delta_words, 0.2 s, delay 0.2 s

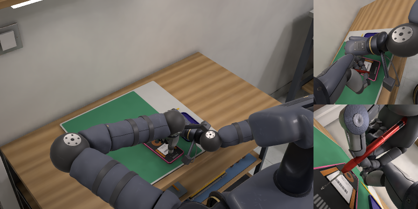R 26 960 978, -51 64 58, -65 -73 22, 0, tips 35 65 102, 21 42 64, 5 40 64, -10 38 59, -22 38 55. L 66 944 844, -3 99 -11, 6 -11 -99, 0, tips 17 -37 106, 18 -57 108, 7 -44 66, -10 -42 58, -21 -41 53. Base. Camera 1796, 2 66 75, 100 -2 0

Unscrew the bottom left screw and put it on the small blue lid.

R right 0t499500500i500500501m500500500r500500500l500500500 L right 1 near 2 ccw 14t501495498i500503499m500500498r500499499l500499499
